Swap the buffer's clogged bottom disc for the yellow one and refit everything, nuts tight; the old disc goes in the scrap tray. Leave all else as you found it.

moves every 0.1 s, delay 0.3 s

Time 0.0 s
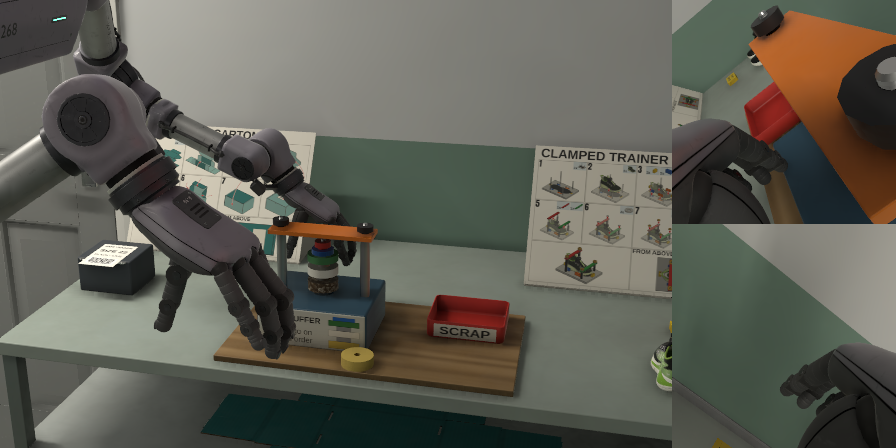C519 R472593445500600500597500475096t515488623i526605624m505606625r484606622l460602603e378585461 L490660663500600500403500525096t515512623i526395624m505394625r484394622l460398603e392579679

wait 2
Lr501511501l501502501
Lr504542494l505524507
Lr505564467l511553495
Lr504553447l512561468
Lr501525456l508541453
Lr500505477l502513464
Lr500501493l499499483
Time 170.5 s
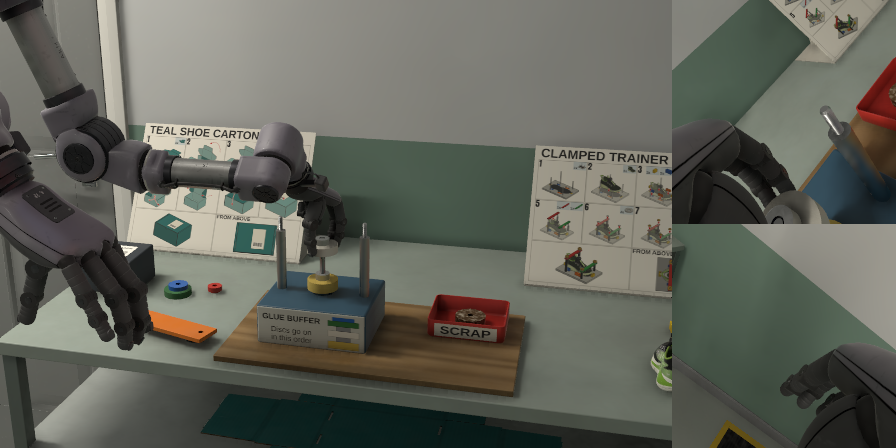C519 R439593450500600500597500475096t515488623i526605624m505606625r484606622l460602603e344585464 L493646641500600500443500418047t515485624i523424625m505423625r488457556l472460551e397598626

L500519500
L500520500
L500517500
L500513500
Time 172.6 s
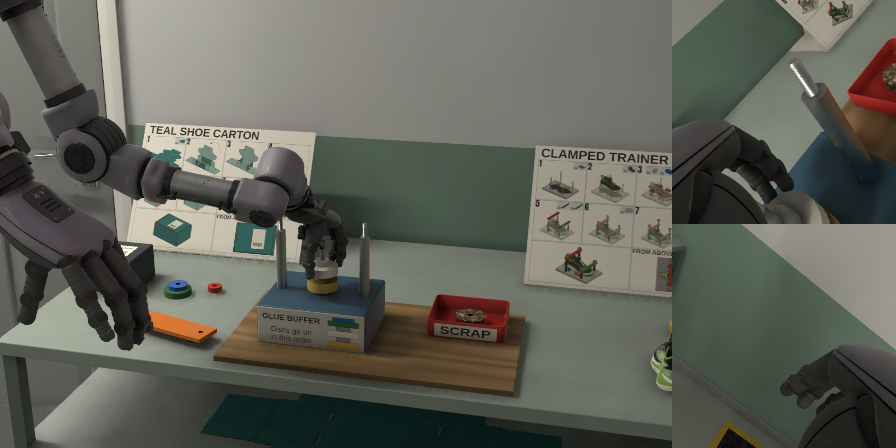C519 R439593450500600500597500475096t515488623i526605624m505606625r484606622l460602603e344585464 L493656641500600500443500418061t515492624i524416625m505416625r488458560l473462555e397597625

L500464500l500500501
L500458501r500501501
L498454501
L490454506
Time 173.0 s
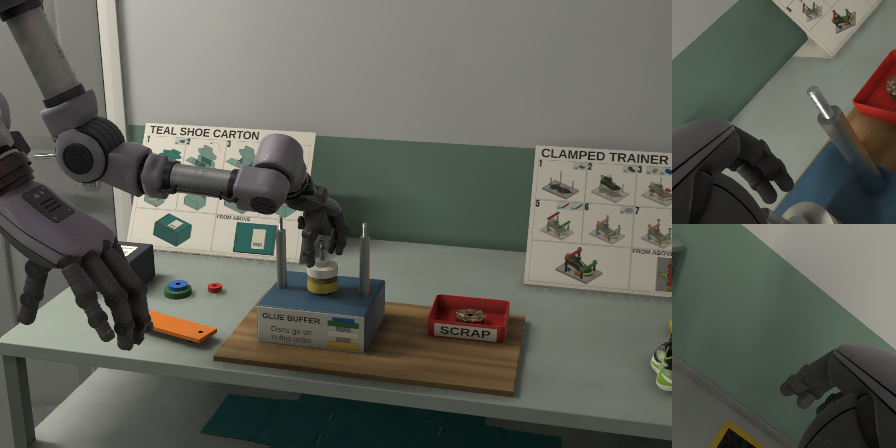C519 R439593450500600500597500475096t515488623i526605624m505606625r484606622l460602603e344585464 L493646641500600500443500418060t515491624i524416625m505416625r489459565l473463559e396598626

L478460514
L465473523
L457489529
L452504532
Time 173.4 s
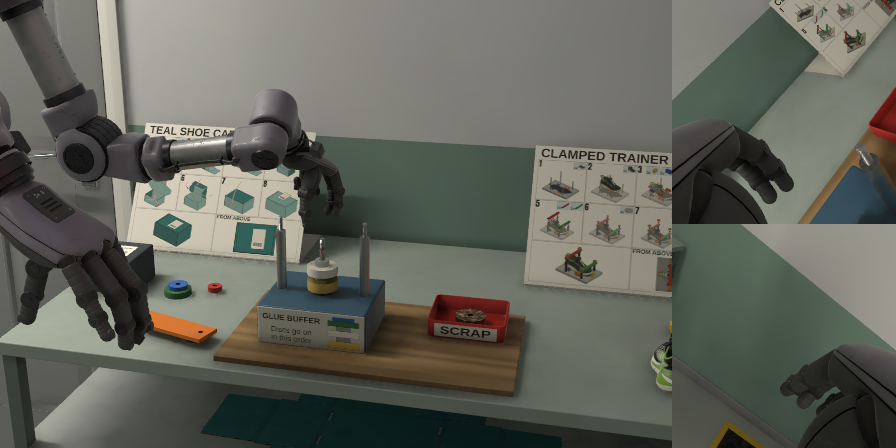C519 R439593450500600500597500475096t515488623i526605624m505606625r484606622l460602603e344585464 L488628643500600500443500418060t515491624i524416625m505416625r489460566l473462559e394598630

L451514532
L453520531
L455523529
L455526530
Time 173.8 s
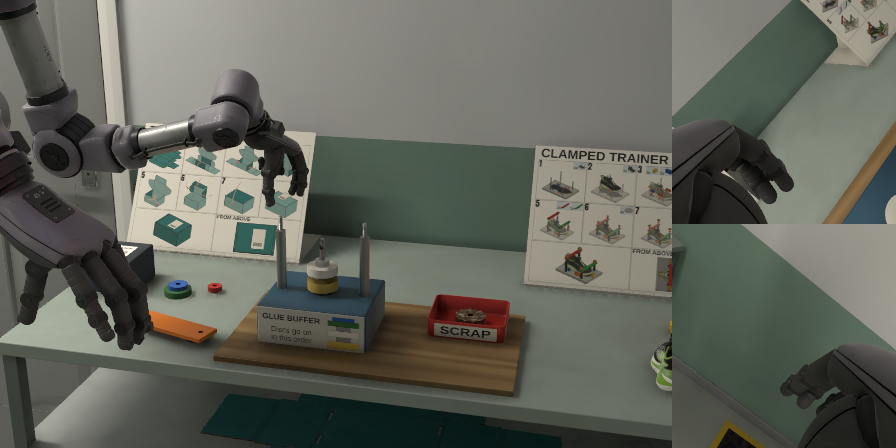C519 R439593450500600500597500475096t515488623i526605624m505606625r484606622l460602603e344585464 L470627656500600500443500418060t515491624i524416625m505416625r489460566l473462559e376599647

L457529528
L459531527
L459533526
L459535527
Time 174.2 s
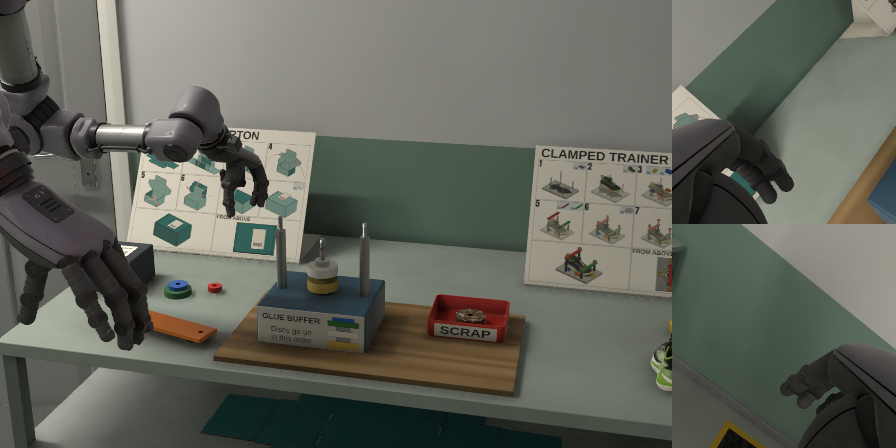C519 R439593450500600500597500475096t515488623i526605624m505606625r484606622l460602603e344585464 L451638667500600500443500418060t515491624i524416625m505416625r489460566l473462559e356592665

L462535525
L463538524
L463541523
L468542521
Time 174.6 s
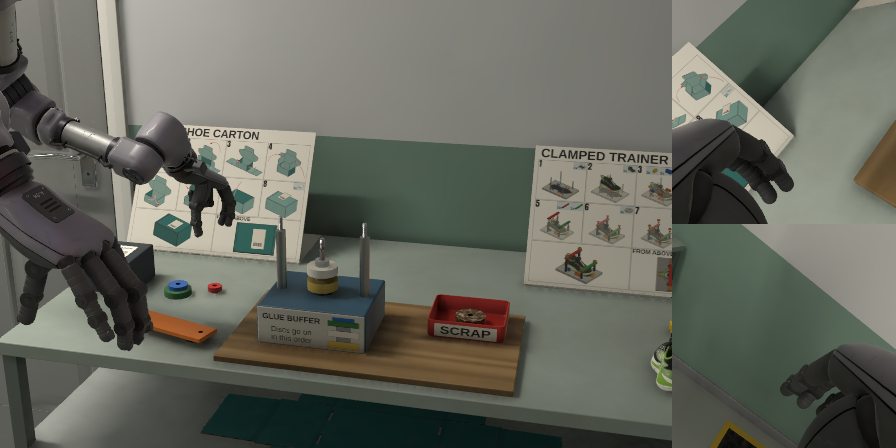C519 R439593450500600500597500475096t515488623i526605624m505606625r484606622l460602603e344585464 L435652678500600500443500418060t515491624i524416625m505416625r489460566l473462559e343582674

L472543518
L478540514
L486533508
L495522504
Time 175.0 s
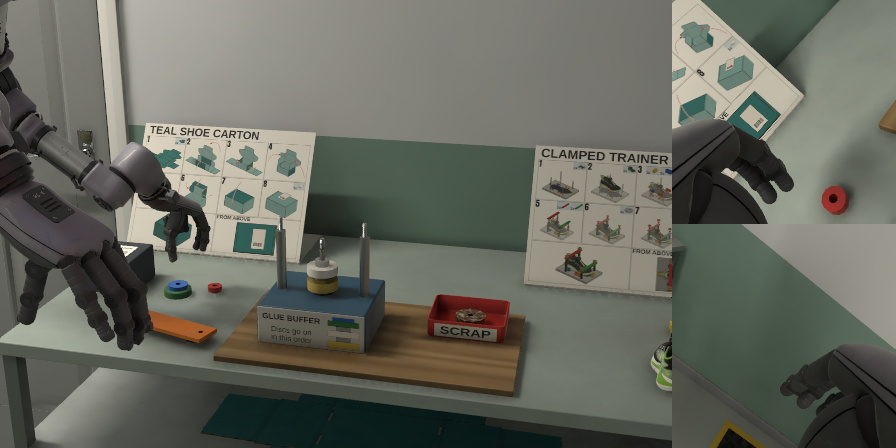C519 R439593450500600500597500475096t515488623i526605624m505606625r484606622l460602603e344585464 L419672687500600500443500418060t515491624i524416625m505416625r489460566l473462559e336580673

L499510501
L500502500
hold
hold
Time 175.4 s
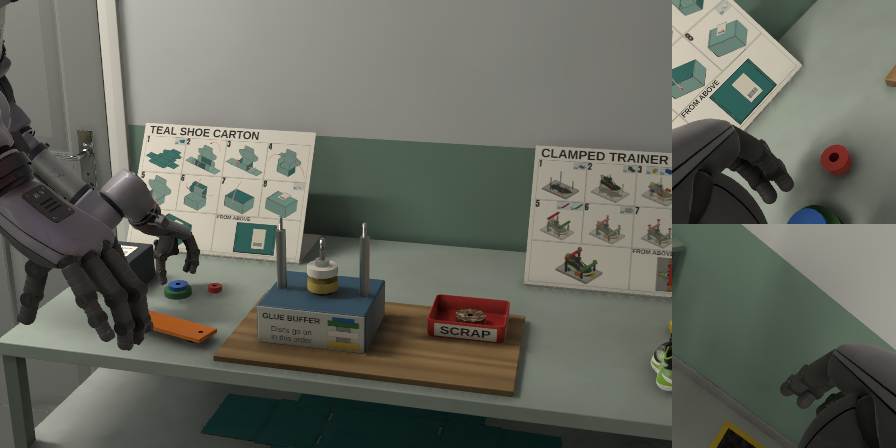C519 R439593450500600500597500475096t515488623i526605624m505606625r484606622l460602603e344585464 L417679689500600500443500418060t515491624i524416625m505416625r489460566l473462559e336583669

L502503500
L503507500
L502512499
L500514499
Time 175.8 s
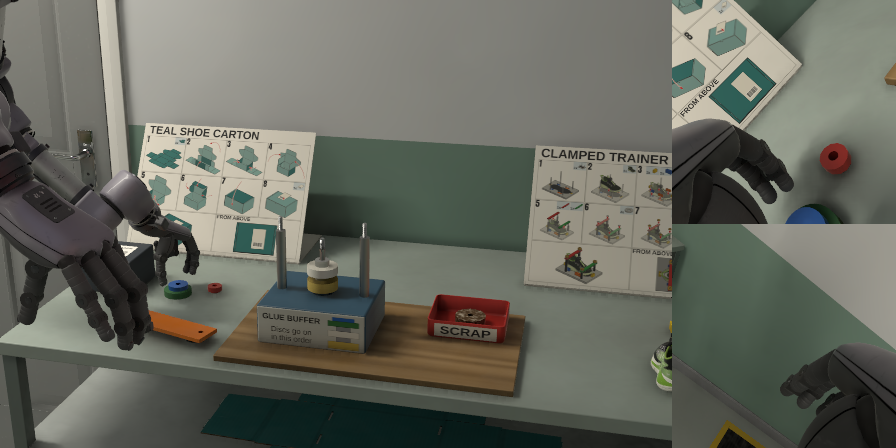C519 R439593450500600500597500475096t515488623i526605624m505606625r484606622l460602603e344585464 L417680689500600500443500418060t515491624i524416625m505416625r489460566l473462559e337584669

L499515500
L500513501
L500508500
L500503500
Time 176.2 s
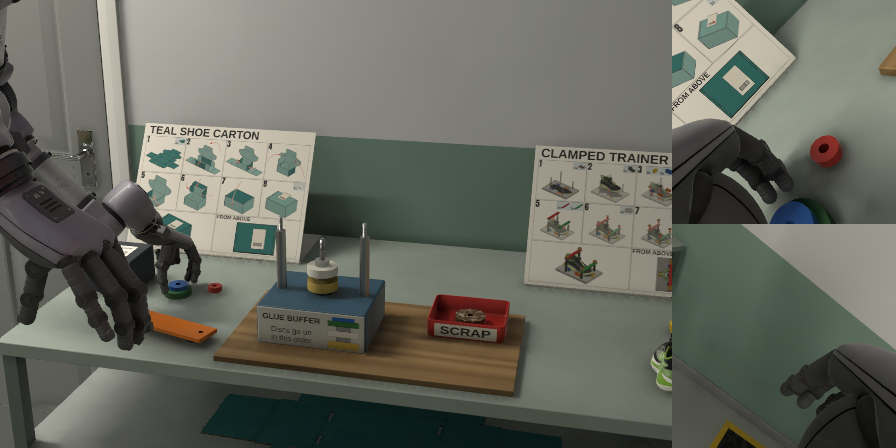C519 R439593450500600500597500475096t515488623i526605624m505606625r484606622l460602603e344585464 L418686689500600500443500418060t515491624i524416625m505416625r489460566l473462559e339587665

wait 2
Lt500496500i500504500m500503500
Lt500495500i499505500m500505500
Lt500495500i499505500
Lt500495500i500505500m500505500
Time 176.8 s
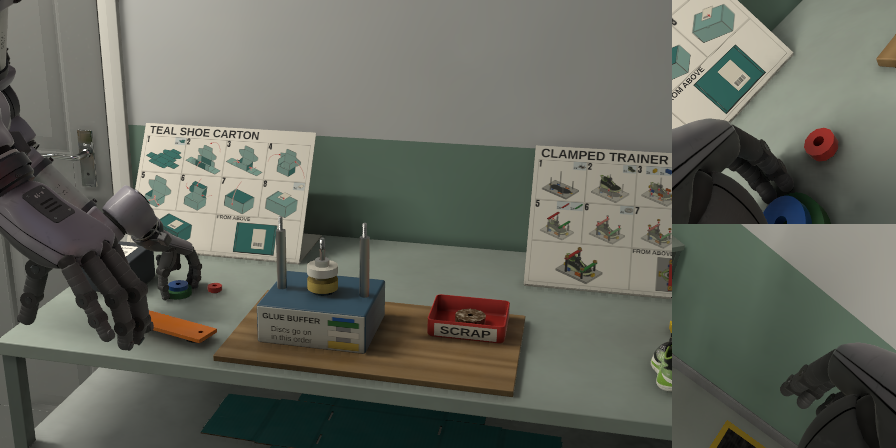C519 R439593450500600500597500475096t515488623i526605624m505606625r484606622l460602603e344585464 L418687689500600500443500418057t515490624i524418625m505416625r489460566l473462559e340588664

Li500505500m500505500
Lt500501500i500501500m500505500
Lt500501500i500499500m500505500
Lt500496500i500501500m500501500
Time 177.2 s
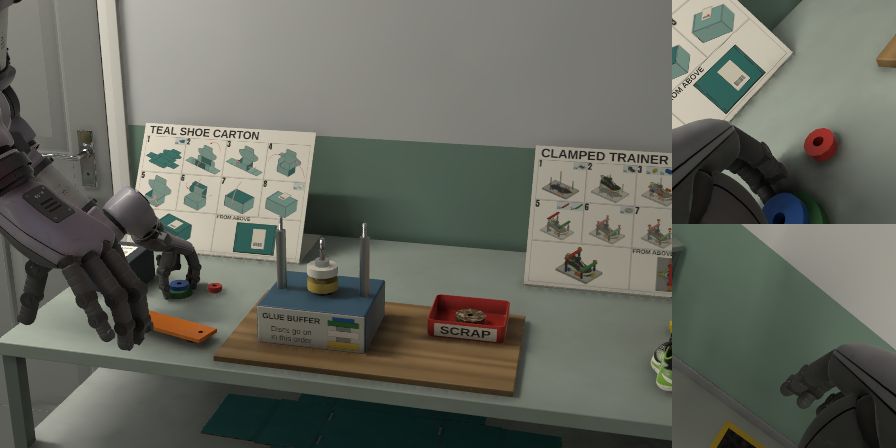C519 R439593450500600500597500475096t515488623i526605624m505606625r484606622l460602603e344585464 L418687689500600500443500418050t515486624i523422625m505421625r489460566l473462559e340588664

Lt501488499i500505500m500502499r500500498l500500498
Lt501483498i499508499m500504499r500500497
L500496499m500505499l500500497
L500487499t501485498i499509499m500508499r500500497
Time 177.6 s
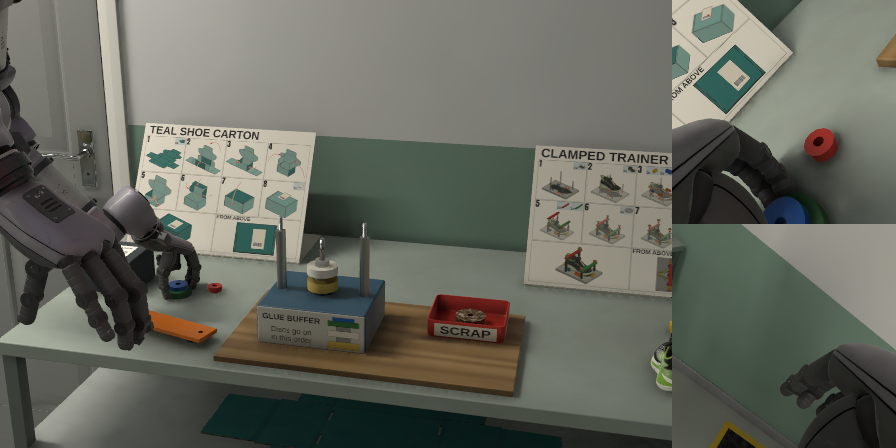C519 R439593450500600500597500475096t515488623i526605624m505606625r484606622l460602603e344585464 L418687689500600500443500418049t515487624i523423625m505423625r489460565l473462559e340588664

L504474498m500508498r500500497l500500498
L510463495l500500498
L518456489r500500497l500500498
L525454483
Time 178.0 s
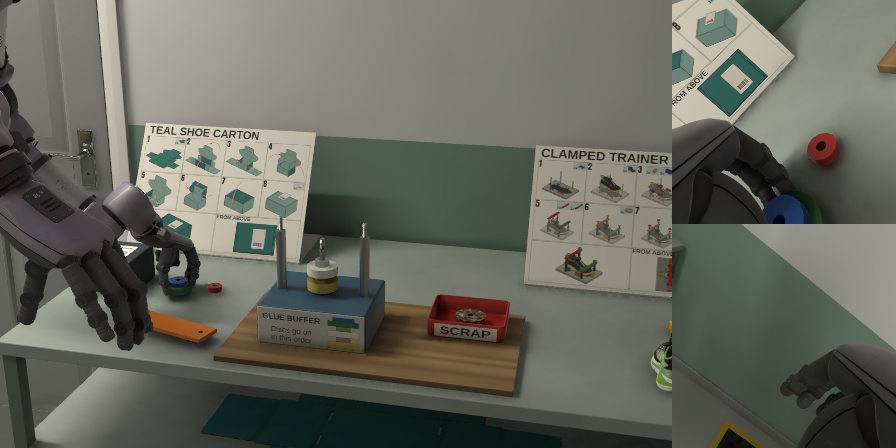C519 R439593450500600500597500475096t515488623i526605624m505606625r484606622l460602603e344585464 L418682688500600500443500418047t515485624i523423625m505423625r489460562l473462556e338585667

L530455480r500499497l500499498
L534456478
L536458477
L537461476r500499499l500499498
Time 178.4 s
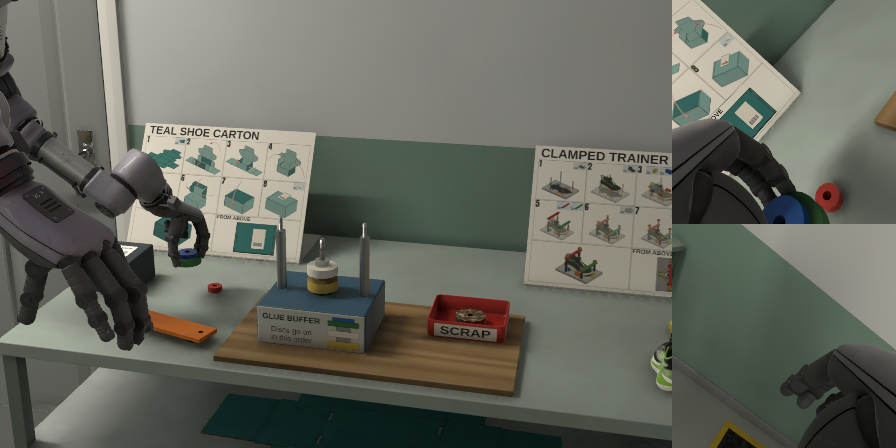C519 R439593450500600500597500475096t515488623i526605624m505606625r484606622l460602603e344585464 L427663682500600500443500418047t515485624i523423625m505423625r489460558l473462554e339582673

L539462475
L539463475
L540465474r500499499l500499499
L542466473
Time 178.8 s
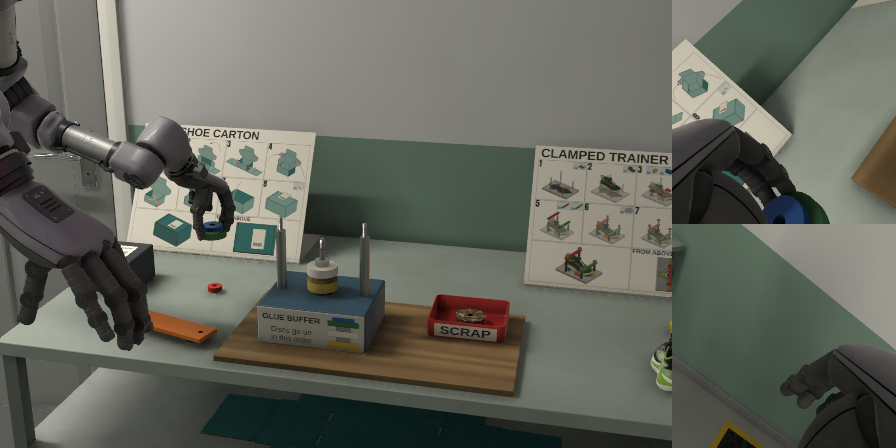C519 R439593450500600500597500475096t515488623i526605624m505606625r484606622l460602603e344585464 L445645671500600500443500418047t515485624i523423625m505423625r488458557l472461551e348587670

L542469472
L543471471
L544474471
L546477470
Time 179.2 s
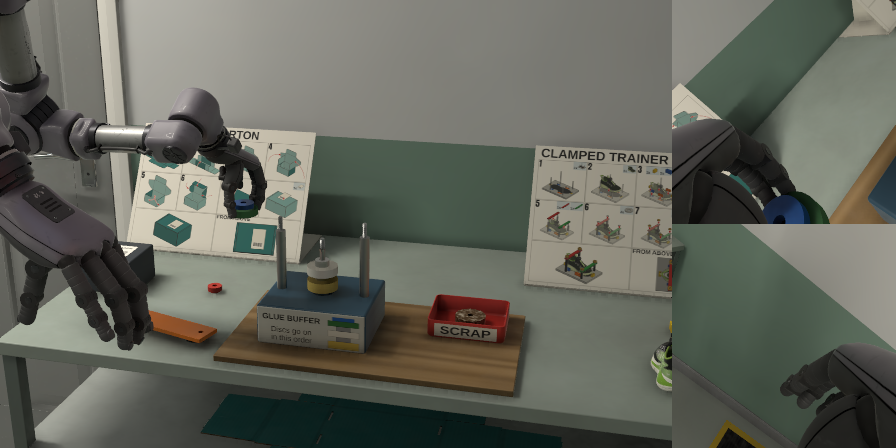C519 R439593450500600500597500475096t515488623i526605624m505606625r484606622l460602603e344585465 L462631660500600500443500418047t515485624i523423625m505423625r488457556l472460551e365596657

L546485470
L546495470
L543509472
L532526479
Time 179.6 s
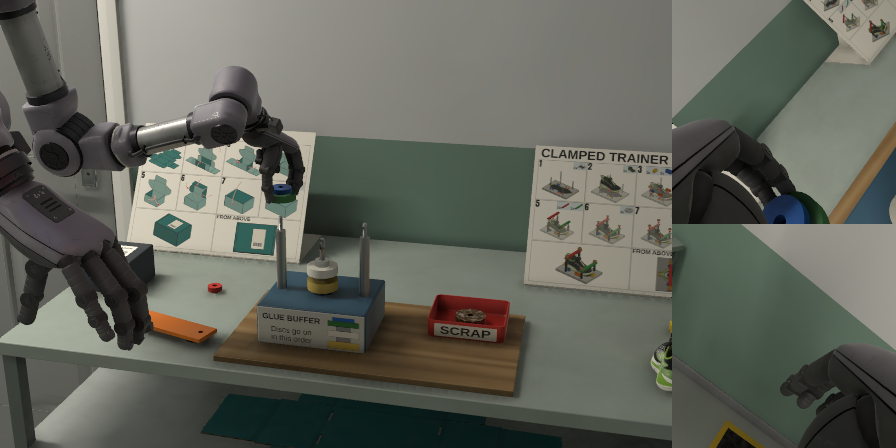C519 R439593450500600500597500475096t515488623i526605624m505606625r484606622l460602603e344585465 L478623650500600500443500418047t515485624i523423625m505423625r488457556l472460551e386599638

L518535488
L507533495
L502522499
L499512500
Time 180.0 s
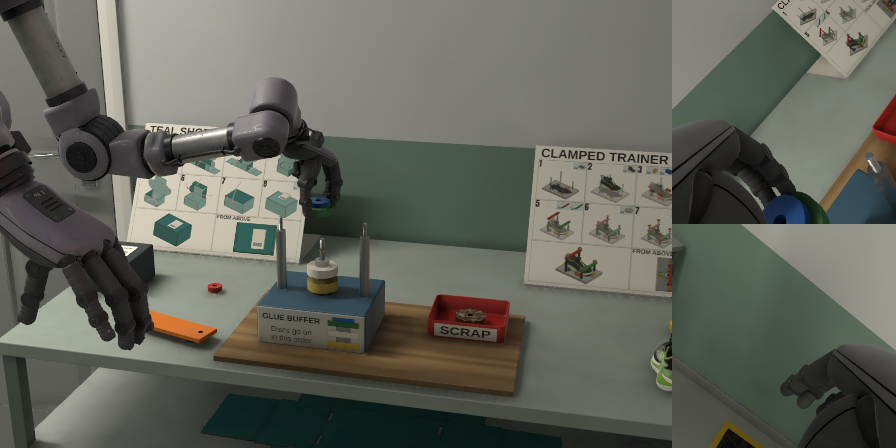C519 R439593450500600500597500475096t515488623i526605624m505606625r484606622l460602603e344585465 L492632641499600500443499418047t515485624i523423625m505423625r488457556l472460551e398597626

L499503501
hold
hold
hold
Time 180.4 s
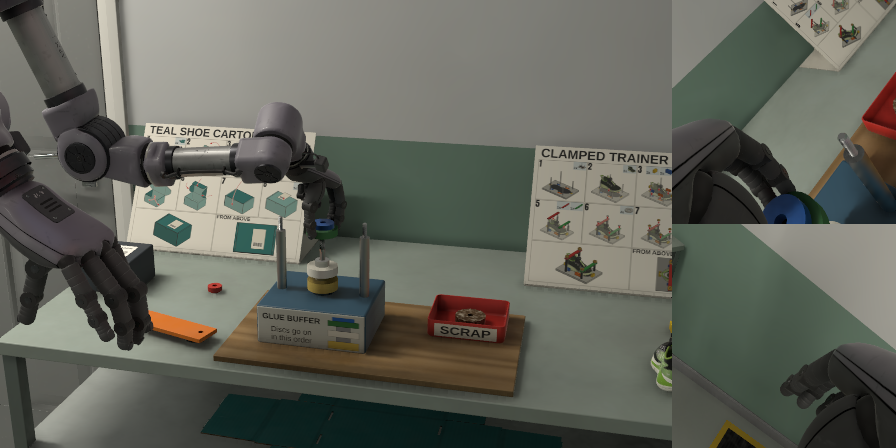C519 R439593450500600500597500475096t515488623i526605624m505606625r484606622l460602603e344585464 L493637641500600500443500418047t515485624i523423625m505423625r488457556l472460551e397597626

hold
L500502500
L500503500
L500504499
L500504499
L500504500
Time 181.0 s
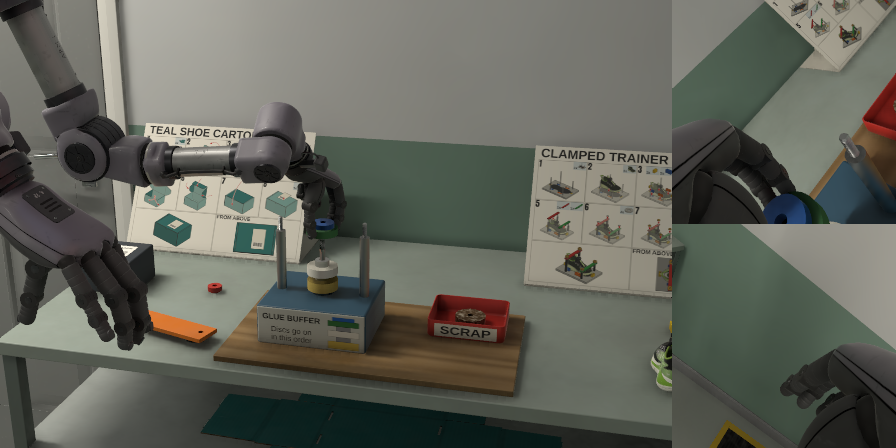C519 R439593450500600500597500475096t515488623i526605624m505606625r484606622l460602603e344585464 L493638641500600500443500418047t515485624i523423625m505423625r488457556l472460551e397598626

L500503500
L500503500
L500503500
L499504500
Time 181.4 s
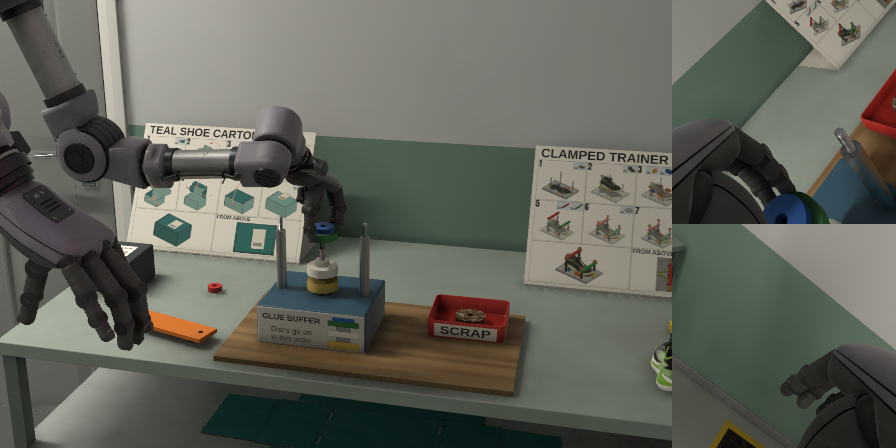C519 R439593450500600500597500475096t515488623i526605624m505606625r484606622l460602603e344585464 L493640641500600500443500418047t515485624i523423625m505423625r488457556l472460551e397598626

L499505500
L499506500
L500505500
L500504500
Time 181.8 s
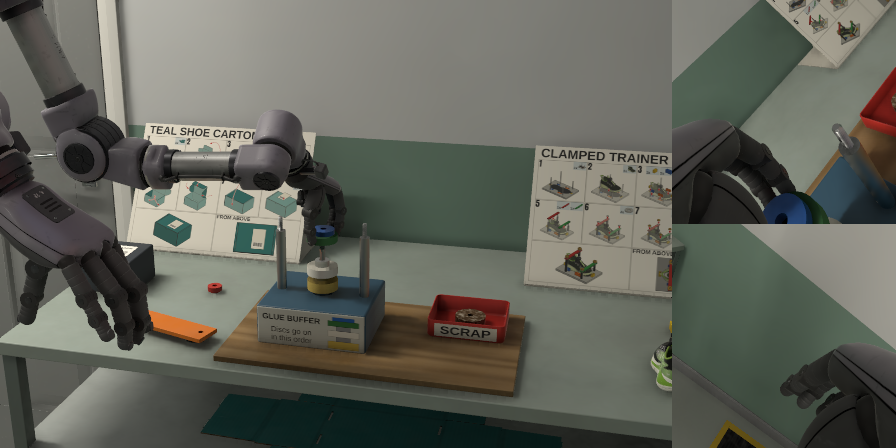C519 R439593450500600500597500475096t515488623i526605624m505606625r484606622l460602603e344585464 L493641641500600500443500418047t515485624i523423625m505423625r488457556l472460551e397598626

L500503499
L500503500
L500503500
hold
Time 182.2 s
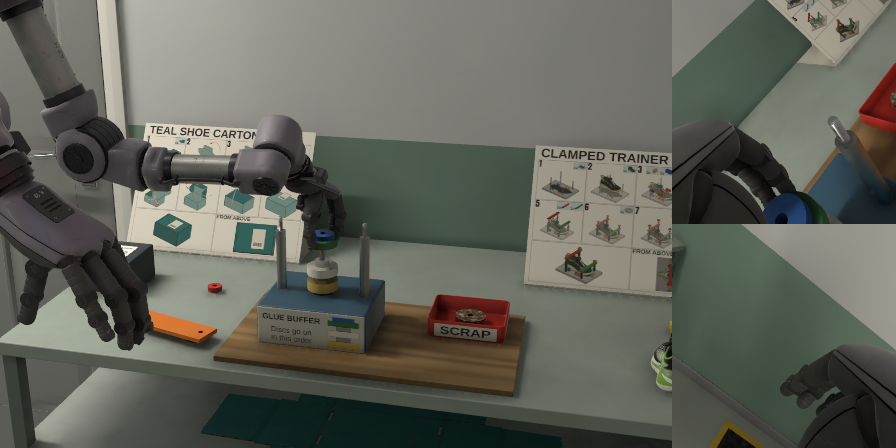C519 R439593450500600500597500475096t515488623i526605624m505606625r484606622l460602603e344585464 L493643641500600500443500418047t515485624i523423625m505423625r488457556l472460551e396598626

hold
hold
hold
hold
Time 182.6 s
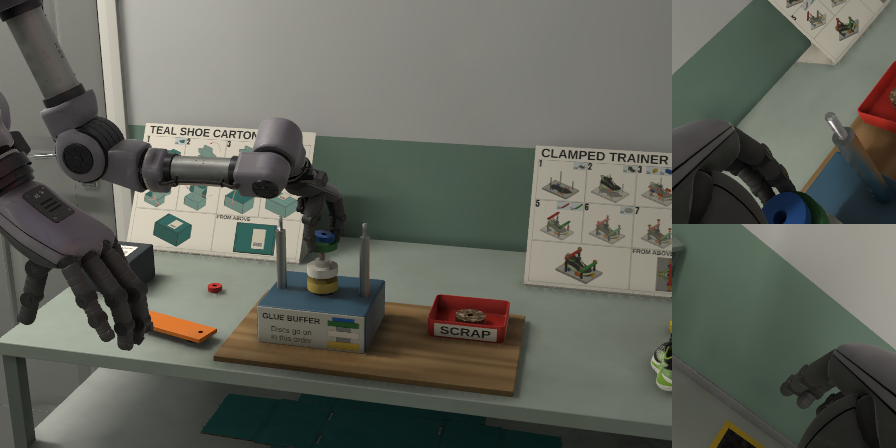C519 R439593450500600500597500475096t515488623i526605624m505606625r484606622l460602603e344585464 L493644641500600500443500418047t515485624i523423625m505423625r488457556l472460551e396598626

L501500500
hold
L501499501
hold
L500498500
L500496500
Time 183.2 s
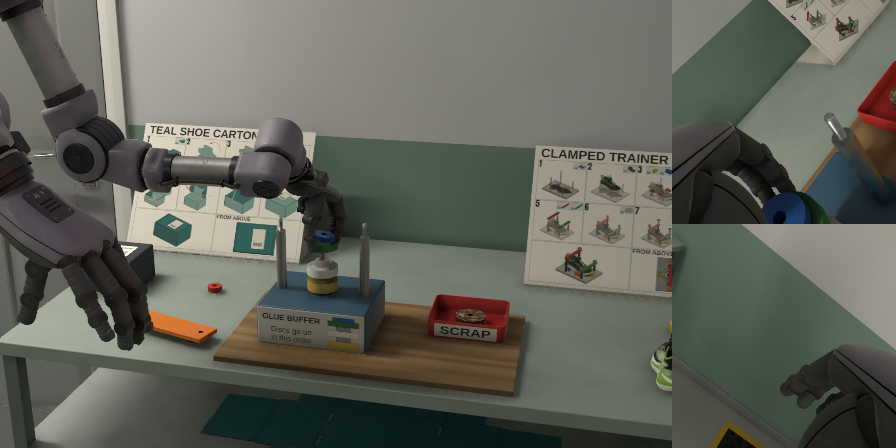C519 R439593450500600500597500475096t515488623i526605624m505606625r484606622l460602603e344585464 L493644641500600500443500418047t515485624i523423625m505423625r488457556l472460551e397598626

L500496500
hold
L500499499
L499499499
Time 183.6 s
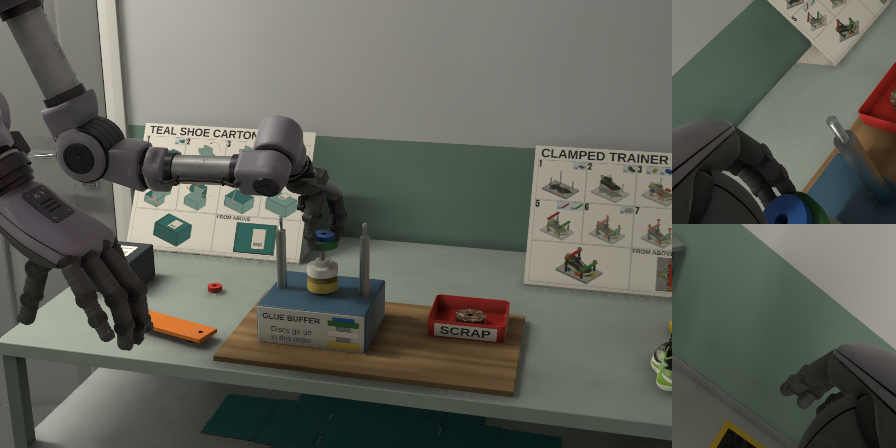C519 R439593450500600500597500475096t515488623i526605624m505606625r484606622l460602603e344585464 L493642641500600500443500418047t515485624i523423625m505423625r488457556l472460551e397598626

hold
L499501500
hold
L499503500
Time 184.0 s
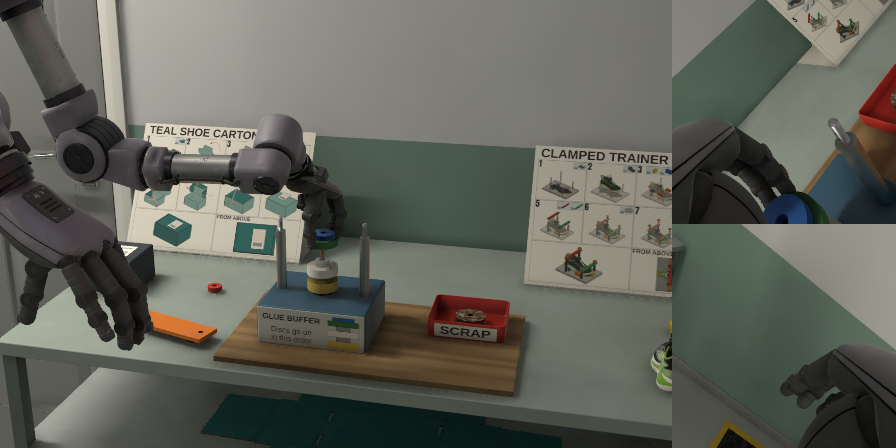C519 R439593450500600500597500475096t515488623i526605624m505606625r484606622l460602603e344585464 L493642641500600500443500418047t515485624i523423625m505423625r488457556l472460551e397598626

L500503500
L500504500
hold
hold
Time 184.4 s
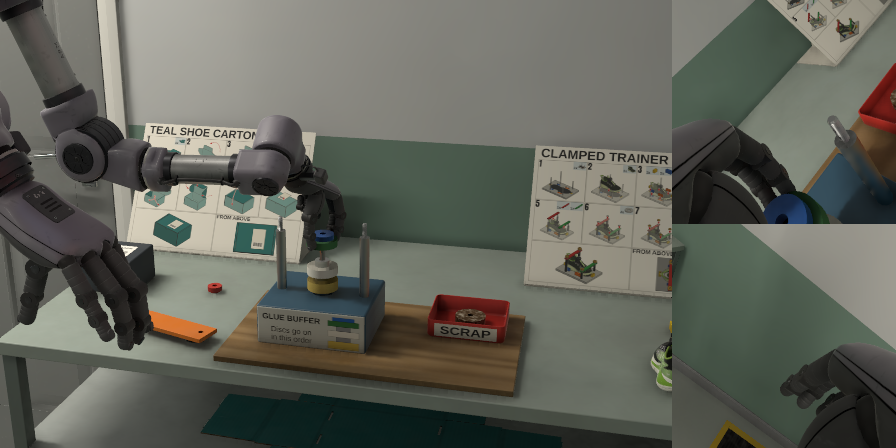C519 R439593450500600500597500475096t515488623i526605624m505606625r484606622l460602603e344585464 L493643641500600500443500418047t515485624i523423625m505423625r488457556l472460551e396598626

hold
L500501500
L501501500
hold
L501500500
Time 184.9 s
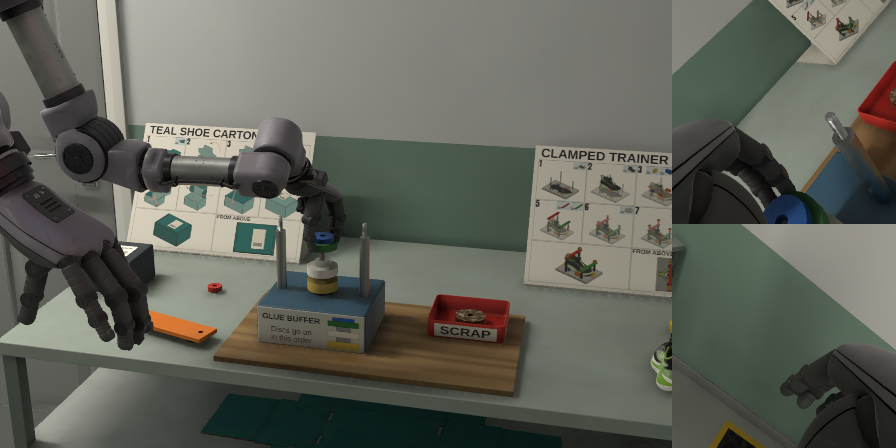C519 R439593450500600500597500475096t515488623i526605624m505606625r484606622l460602603e344585464 L493644641500600500443500418047t515485624i523423625m505423625r488457556l472460551e396598626

hold
L500500500
L499500500
L499501500
L500502500
L500503500
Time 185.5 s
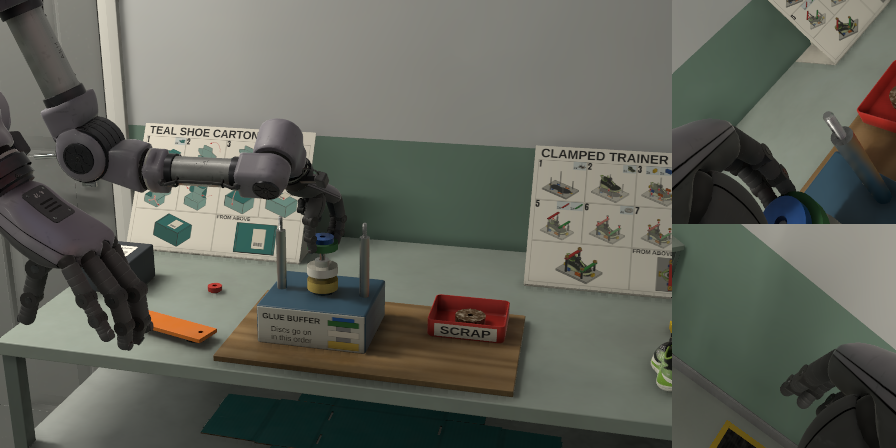C519 R439593450500600500597500475096t515488623i526605624m505606625r484606622l460602603e344585464 L493644641500600500443500418047t515485624i523423625m505423625r488457556l472460551e397598626

L500504500
L500506500
L500505500
L500505500
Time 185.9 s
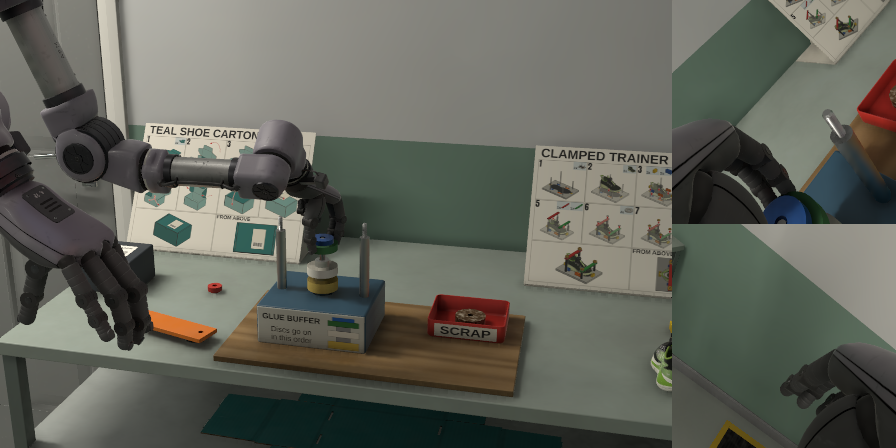C519 R439593450500600500597500475096t515488623i526605624m505606625r484606622l460602603e344585464 L493645641500600500443500418047t515485624i523423625m505423625r488457556l472460551e396598626

L500505500
L500504500
L500503499
L500504500
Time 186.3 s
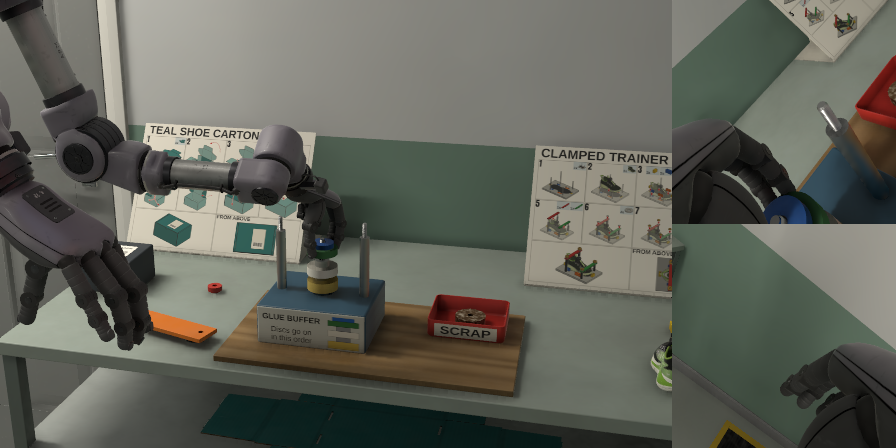C519 R439593450500600500597500475096t515488623i526605624m505606625r484606622l460602603e344585464 L493647641500600500443500418047t515485624i523423625m505423625r488457556l472460551e396598625

L500504500
L500503500
L500502500
hold
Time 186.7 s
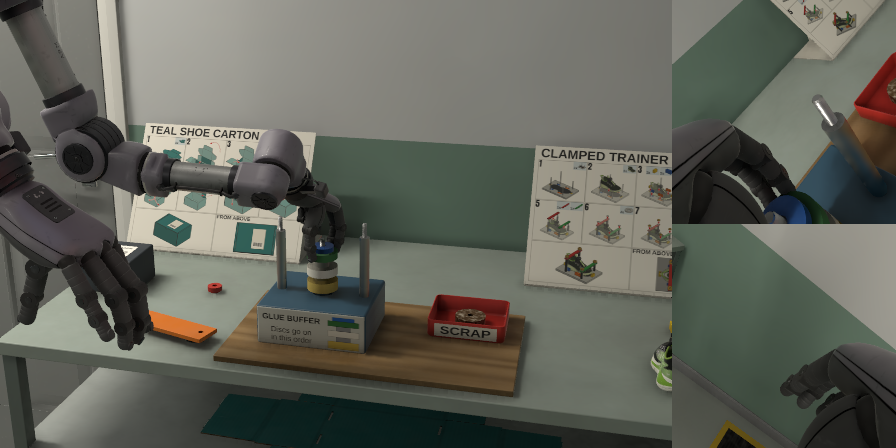C519 R439593450500600500597500475096t515488623i526605624m505606625r484606622l460602603e344585464 L493649641500600500443500418047t515485624i523423625m505423625r488457556l472460551e397598625

hold
hold
Lt501492499i500504499m500503499
Lt500501500i500501500m500501500
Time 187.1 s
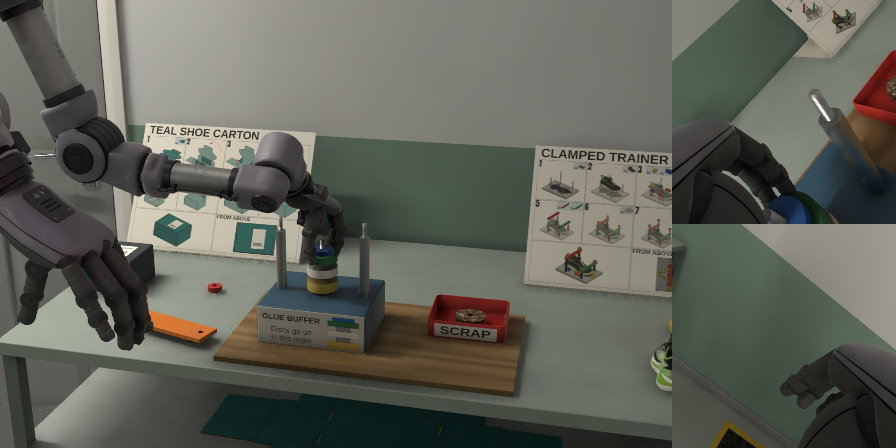C519 R439593450500600500597500475096t515488623i526605624m505606625r484606622l460602603e344585464 L493650641500600500443500418047t515485624i523423625m505423625r488457556l472460551e397598625

Li500499500m500499500
hold
Lt500501500i500499500m500499500
Li500499500m500499500
Lt500505500i501494500m500495500
Lm500494500r500502505l500501504
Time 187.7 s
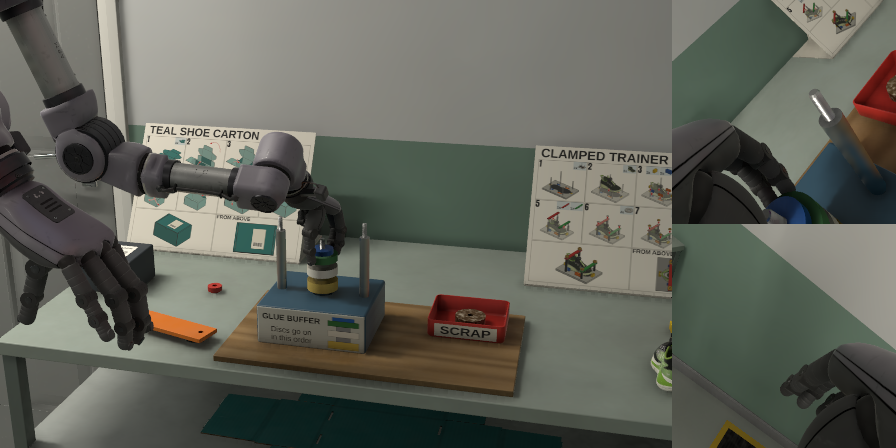C519 R439593450500600500597500475096t515488623i526605624m505606625r484606622l460602603e344585464 L493650641500600500443500418051t515488624i523421625m505421625r488457556l472460551e397598625

Lt500503500r500501505l501503505
Lr500501505l501502506
L500495500t500499500r500501506l500501505
L500485500l500500504
L500474500r500501504
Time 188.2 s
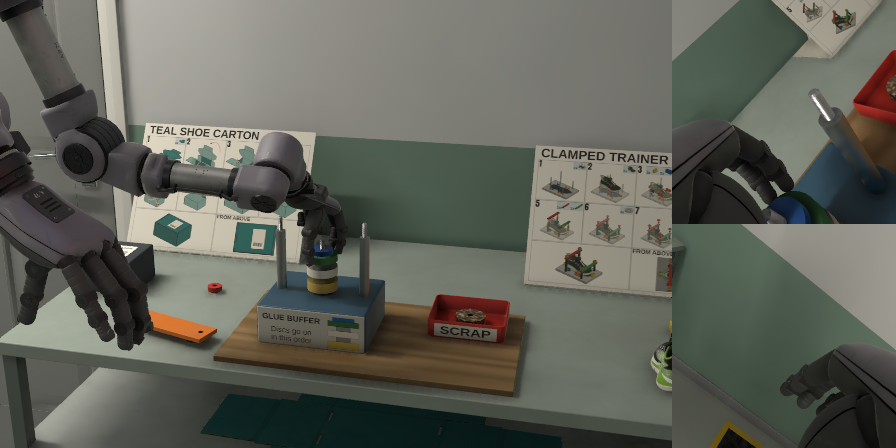C519 R439593450500600500597500475096t515488623i526605624m505606625r484606622l460602603e344585464 L493650641500600500443500418061t515491624i524416625m505416625r488459561l473462555e397598625

L500464500
L495458505500501500500
L486456514500502500500
L474465524500503500500
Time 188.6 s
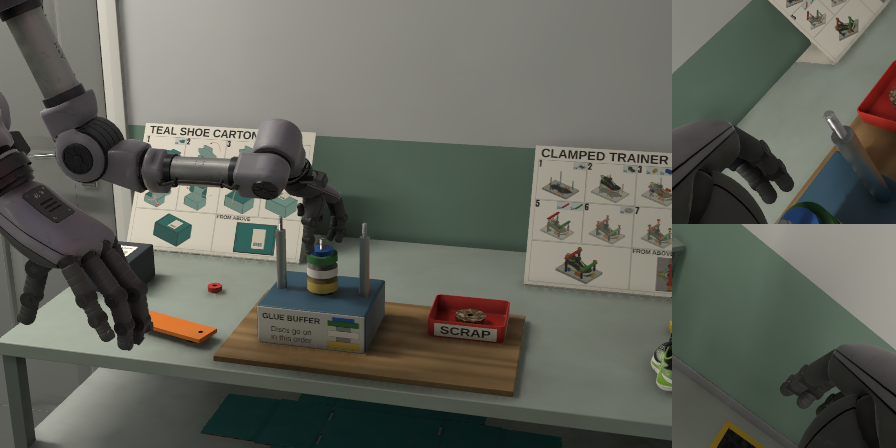C519 R439593450500600500597500475096t515488623i526605624m505606625r484606622l460602603e344585464 L493640641500600500443500418060t515491624i524416625m505416625r489460566l473462559e397598626

L465478532501504501500
L459492537501504501500
L458503539500504500500
L459511539500504500500
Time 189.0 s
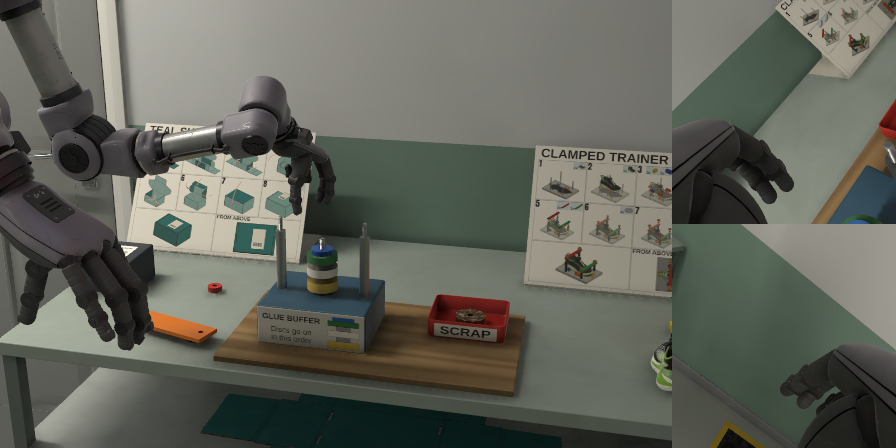C519 R439593450500600500597500475096t515488623i526605624m505606625r484606622l460602603e344585464 L483625649501600500440501420060t515491624i524416625m505416625r489460566l473462559e389599637

L460517537500504501500
L461522535499503501500
L463526534499503500500
L465530533500504500500
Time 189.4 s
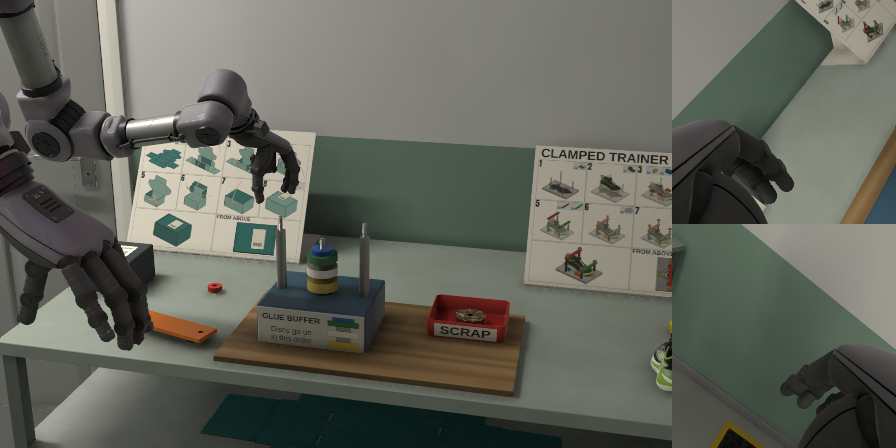C519 R439593450500600500597500475096t515488623i526605624m505606625r484606622l460602603e344585464 L466629665500600501435501424060t515491624i524416625m505416625r489460566l473462559e370594662

L467535531500504500500
L469539528500504500500
L470543527500503500500
L475545523500503500500
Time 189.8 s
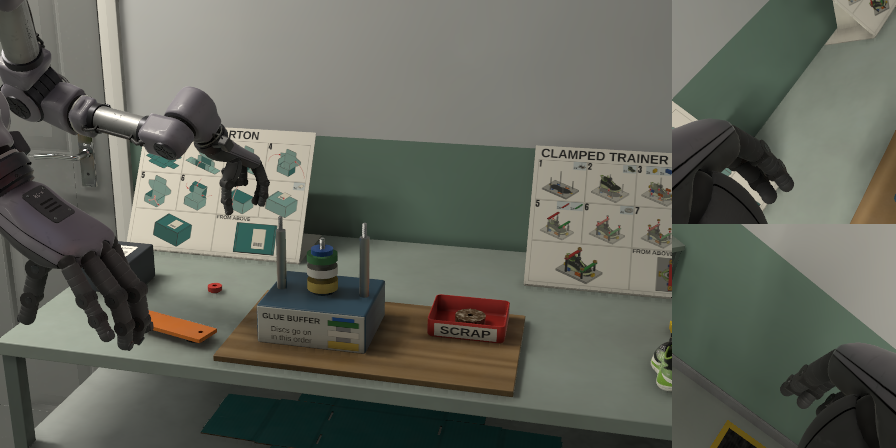C519 R439593450500600500597500475096t515488623i526605624m505606625r484606622l460602603e344585464 L451641678500600500431500427060t515491624i524416625m505416625r489460566l473462559e355580681

L478549520500504500500
L482551516500504500500
L487551511500504499500
L492545507500503499500
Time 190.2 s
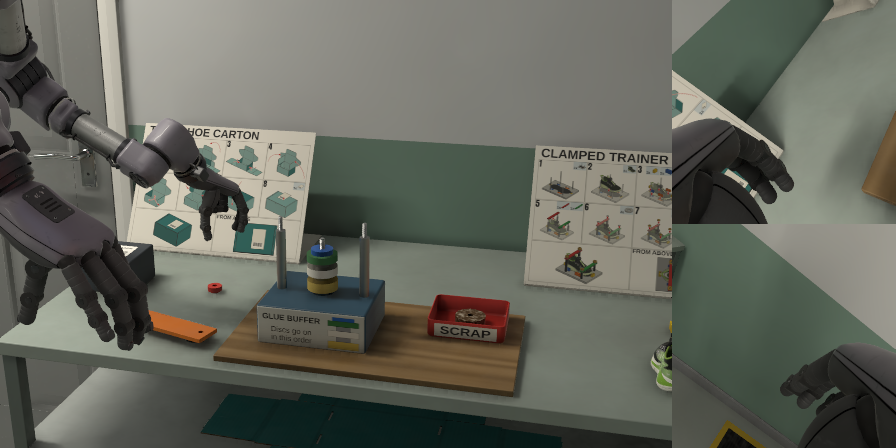C519 R439593450500600500597500475096t515488623i526605624m505606625r484606622l460602603e344585464 L440660688500600500428500431060t515491624i524416625m505416625r489460566l473462559e347579681

L496536503500502500500
L499522502
L500510500
hold
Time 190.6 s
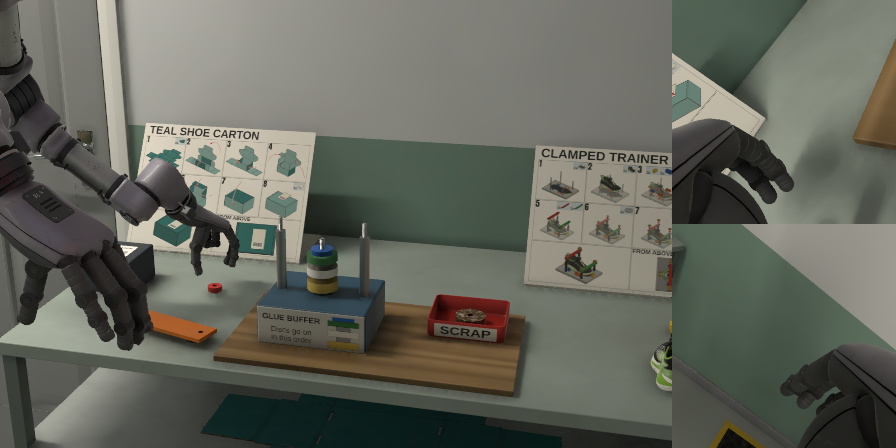C519 R439593450500600500597500475096t515488623i526605624m505606625r484606622l460602603e344585464 L436680691500600500424500435060t515491624i524416625m505416625r489460566l473462559e349586672

L501500500
hold
hold
L500503499t500497500i500503500m500503500
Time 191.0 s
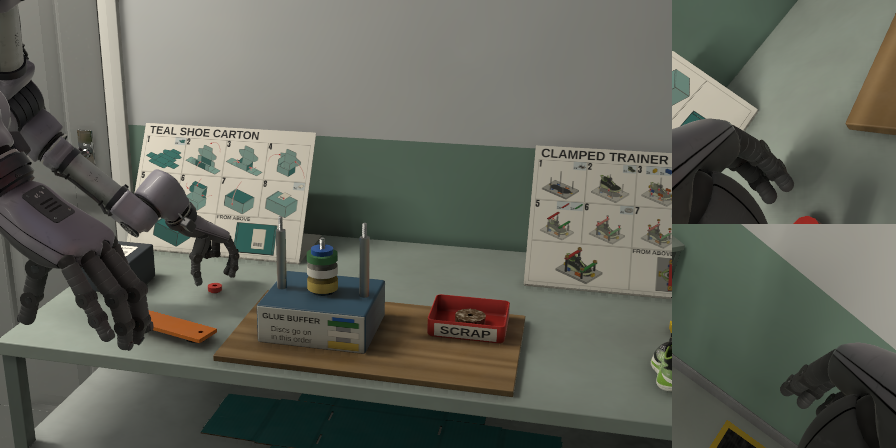C519 R439593450500600500597500475096t515488623i526605624m505606625r484606622l460602603e344585464 L436681692500600500424500434060t515491624i524416625m505416625r489460566l473462559e350588670

L501507498t500493500i499507500m500507500
L501509498t500490500i499510500m500510500
L500509500t500499500i500501500m500501500
L500509501t500495500i500502500m500502500r500500499l500500499
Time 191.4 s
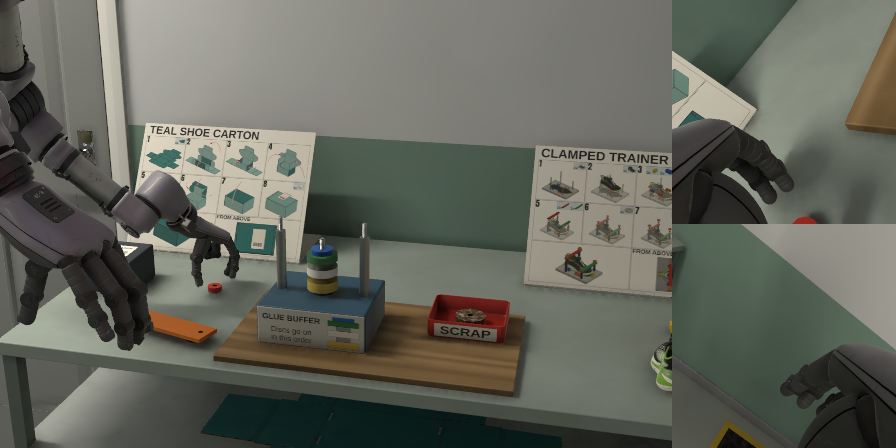C519 R439593450500600500597500475096t515488623i526605624m505606625r484606622l460602603e344585464 L436683691500600500425500434051t515487625i523420626m505420625r489460566l473462559e351588669

L500508500t500501500i500502500m500501500r500500501l500500501
L500505499t500496500i500505500m500505500
Lt500496500i500505500m500505500r500500501l500500501
Li500502500m500501500r500500499l500500499
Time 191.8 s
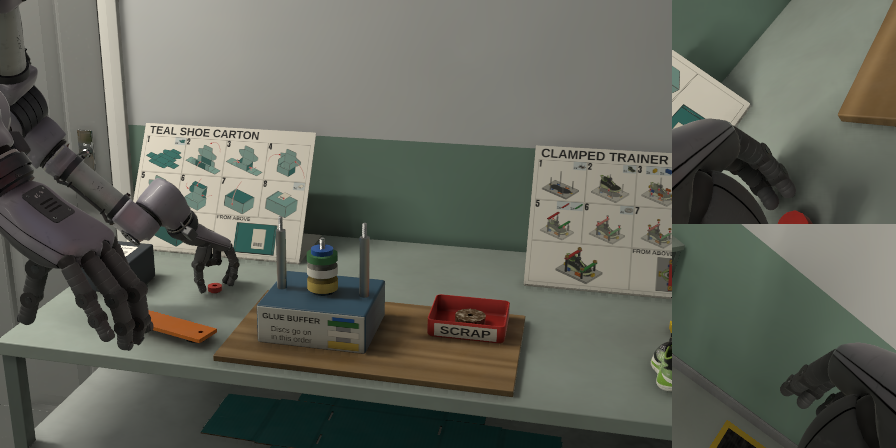C519 R439593450500600500597500475096t515488623i526605624m505606625r484606622l460602603e344585464 L436686691500600500424500434044t515483625i523423626m505423625r489460566l473462559e353590666

Lt501490498i500505499m500504499r500500497l500500497
Lt501489498i500505499m500505499
Lt500499500i500503500m500503500r500500501l500500501
Lt499500501i500503501m500503501
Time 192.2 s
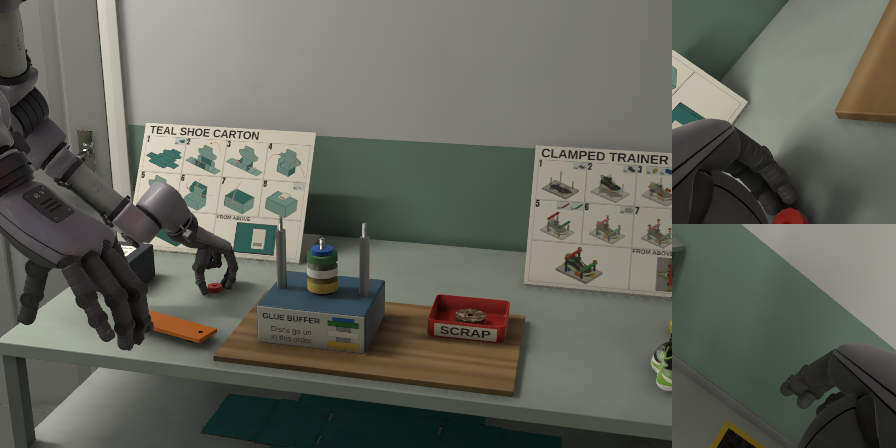C519 R439593450500600500597500475096t515488623i526605624m505606625r484606622l460602603e344585464 L436687691500600500424500434032t515476624i523429625m505428625r489460565l473462558e353591666

Lt499505501i500498501m500503501
L500500500500501500500i500498500m500504500
Lm500505500
Lm500505500
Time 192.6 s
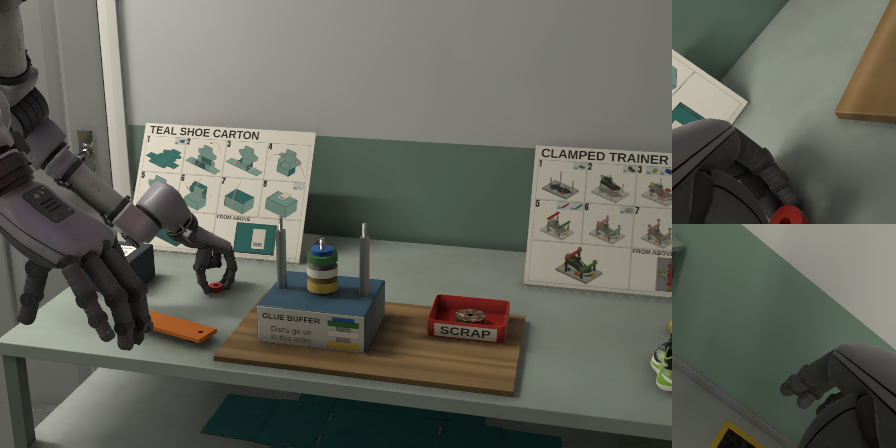C519 R439593450500600500597500475096t515488623i526605624m505606625r484606622l460602603e344585464 L436687691500600500424500434029t515475624i522431626m505432625r489460566l473462560e353591666

Lm500505500
Lm500505500
Lt500498500i500501500m500501500
Lt501492499i500503500m500502499r500500499l500500499
